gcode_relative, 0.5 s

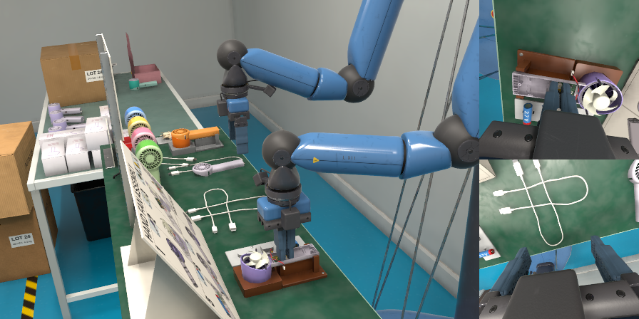R 482 -242 930, 0 0 -100, 0 -100 0, 94. L 460 110 817, 1 0 -100, 99 11 1, 6. Base. Camera 675 946 1398, -15 -91 -39, -98 19 -6

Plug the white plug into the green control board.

T2 G91 G1 X2.3 Y13.2 Z17.7 A3.6 B0.5 C0.0 S11.3
